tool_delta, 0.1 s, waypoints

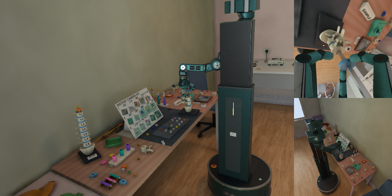R 283 639 1833, 32 86 39, 55 -50 67, 44, tips 0 -36 141, 24 14 137, -25 14 137. Base. Camera 841, -4 33 94, 99 12 0

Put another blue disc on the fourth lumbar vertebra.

R501481533504501500485t500500499i496497498m504497498 B501500500
